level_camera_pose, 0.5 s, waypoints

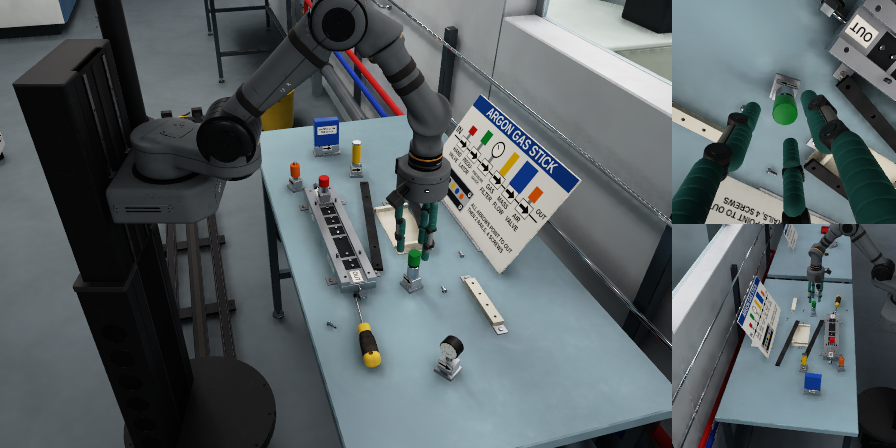R 167 730 923, 0 100 0, -100 0 -1, 48. Base. Camera 846, 0 59 81, 100 0 0
R542682481500600500400500499048 B500500500

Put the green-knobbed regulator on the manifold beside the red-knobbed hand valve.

R542691481
